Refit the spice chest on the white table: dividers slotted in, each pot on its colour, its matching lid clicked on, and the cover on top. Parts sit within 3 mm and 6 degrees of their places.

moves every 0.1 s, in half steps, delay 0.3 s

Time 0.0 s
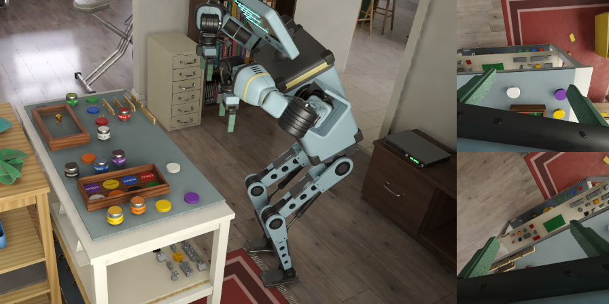C533 R500704718500600499525499403110e502662794 L521715632501600500526500403110e573674577

hold
B503498498
B511494494
B522489488
B533483483
B542478478
B549474474
B554472471
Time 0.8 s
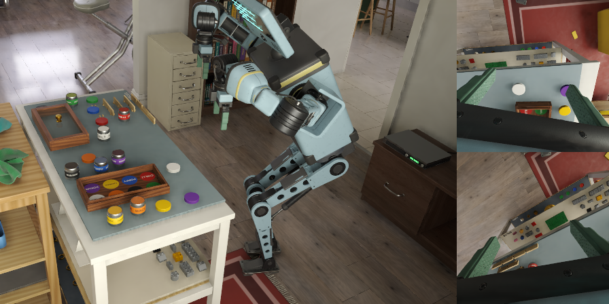C533 R491704724500600500522500403110e495662799 L510714637500600500523500403110e559674581

B556470469
B556470469
B554471470
B550473472
B544477476
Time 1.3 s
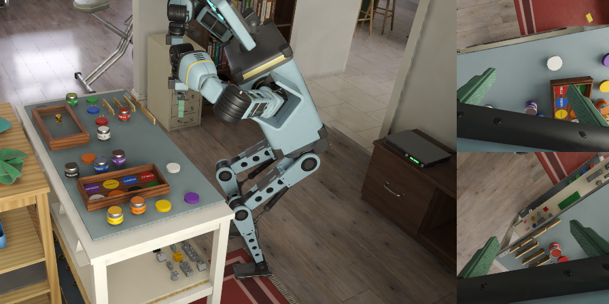C533 R460704745500600500511500401110e473662820 L469715657501600500512500401110e513674595

B537481480
B528486485
B517491491
hold
hold
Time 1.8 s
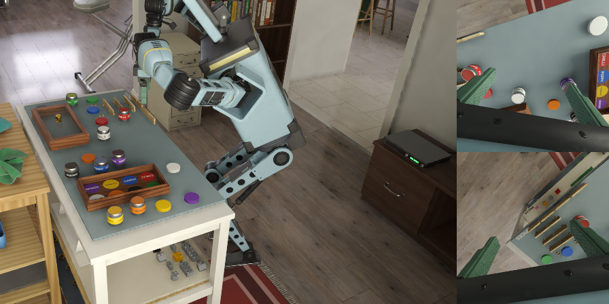C533 R438704764500600499503499400110e458662837 L439715675501600500504500400110e478674610

hold
hold
hold
hold
hold
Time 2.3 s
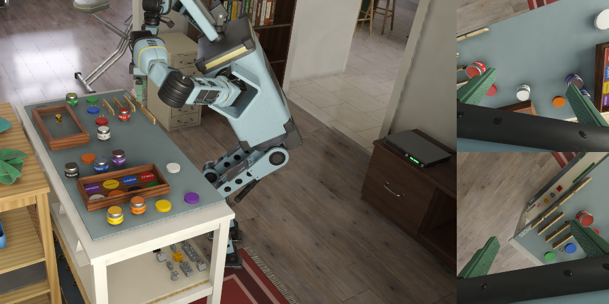C533 R437704765500600500502500400110e457662838 L439715676501600500503500400110e476674611

R502500502 L502500502500500500460
R501506515500504500500 L500506512500506500460
R502514531500510500500 L497516526500512500460
R505524558500516500500 L495526546500522500460
R507532579500522500500 L494534564500530500467
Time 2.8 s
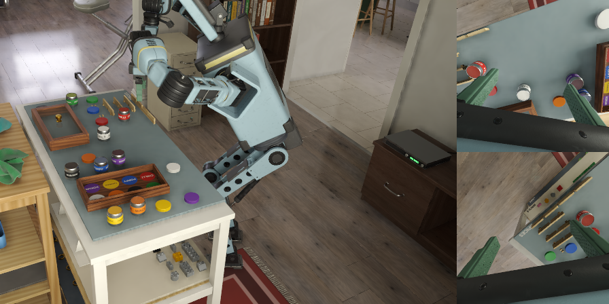C533 R437704766500600500501500400110e457663839 L438715677501600500501500400088e476674612

R509536589500526500500e546530576 L494540574500534500500
R510538594500528500500e554532576 L494542574500536500500
R510538594500528500500e559536573 L494542572500536500500
R509538591500528498500 L494542572500536500500
R511536592502528498500 L494542574502536500500e456510559
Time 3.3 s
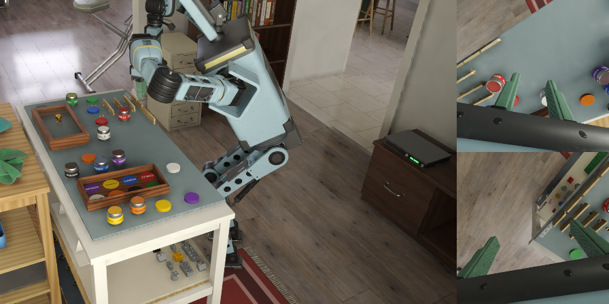C533 R439713787500600499480499402110e468670857 L437725694501600500474500403040e464675622

R512536594502528500500 L494540574502536500500e460510559
R516532593502528500500 L494540574500534502500e461512562
R522530594500528500500 L496542575500534502500
R529522593500528500500 L494540574502536500500
R535518590502528500500 L494542572500536500500
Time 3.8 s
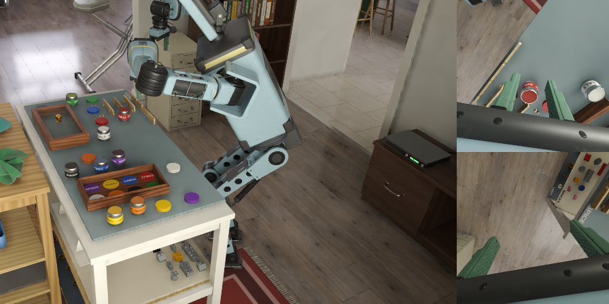C533 R442723812500600500455500411110e486682874 L435736714501600500443500418040e452679639

R544510586502528500500 L493540568500534500500
R548502579500526500500 L494538564502530500500
R537498560500520500500 L496536552502524502500e486516548
R525500538502514498500 L497534538500518502500
R513500517 L498526522500512500500
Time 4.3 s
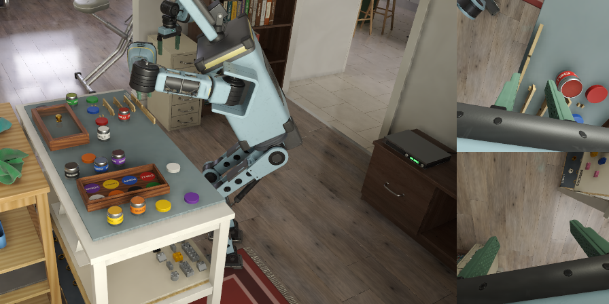C533 R453727836499600499433499425110e509696883 L433747733500600500420500440040e444686657

R503500505 L498518510
R500500500500500500500
L500504500
hold
hold
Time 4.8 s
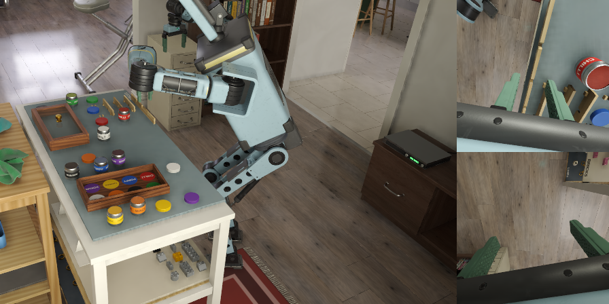C533 R456727841500600500429500430110e514698884 L433753739500600500415500448040e442689663

L499514496500500500484
L499530494
L501540494
L501542496
L500534498
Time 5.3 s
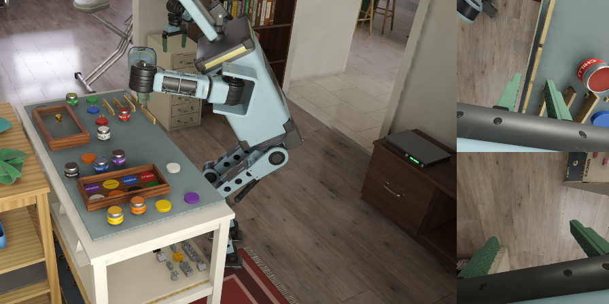C533 R456727841500600500429500430110e514698884 L433757738500600500415500448024e442691663

L500522500
hold
L500502500
L500500500500500500476
hold
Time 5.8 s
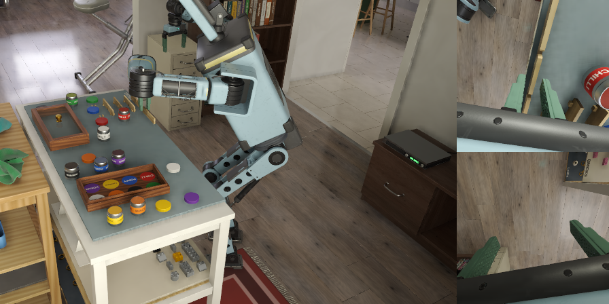C533 R456727841500600500429500430110e514698884 L433764738500600500415500448024e442695663

hold
hold
hold
hold
hold
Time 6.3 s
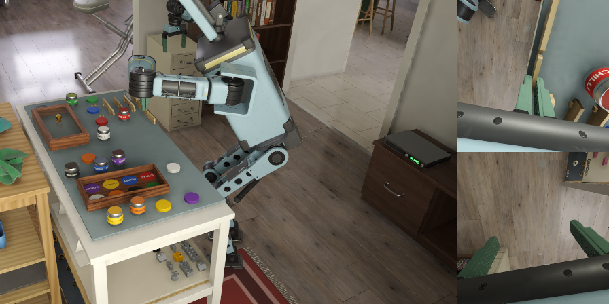C533 R456727841500600500429500430110e514698884 L433764738500600500415500448005e442695662

hold
L500480500
L500460500e502472498
L500438500e504458499
L500426498500498500500
L501436484500494500500
L503458462498488500500
L503480431498480498500
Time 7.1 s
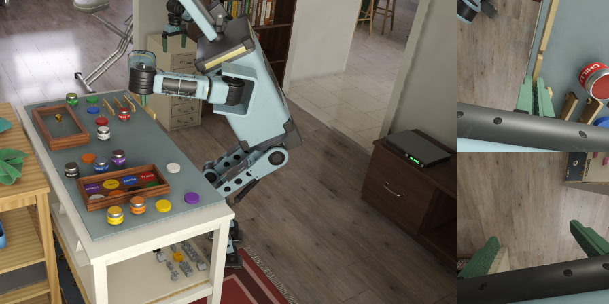C533 R456727841500600500429500430110e514698884 L433754738500600500415500447005e442688662

L506494405498472498500
L507500391496468497500e533496405
L505502389496466497500e540494408
R500500500 L505500391496466499500e549494406
L507502391496468499500
